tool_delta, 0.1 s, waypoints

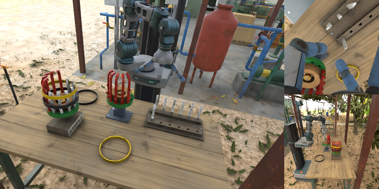R 138 441 825, -1 100 0, -17 0 -98, 30, tips 0 -25 158, 124 0 139, 0 24 157, -124 0 138. Base. Camera 714, 6 56 83, 99 -10 0

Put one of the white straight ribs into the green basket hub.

R564489558501501522501t500500500i500500501m500501500r501500500 B500500500
